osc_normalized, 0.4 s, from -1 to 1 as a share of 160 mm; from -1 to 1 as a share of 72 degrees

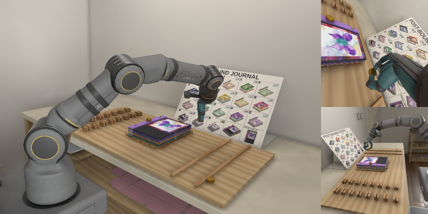R 599 -137 922, 1 -1 -100, 81 59 0, 8, tips 15 24 91, 16 52 92, 6 38 53. Base. Camera -265 -634 1254, 75 60 -28, 64 -77 5

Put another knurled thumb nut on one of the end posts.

[0.056, 0.670, -0.004, -0.004, -0.002, 0.275, 1.00, 0.000, 0.000, 0.000, 0.000, 0.000, 0.000, 0.000, 0.000, 0.000, 0.000, 0.000, 0.000]
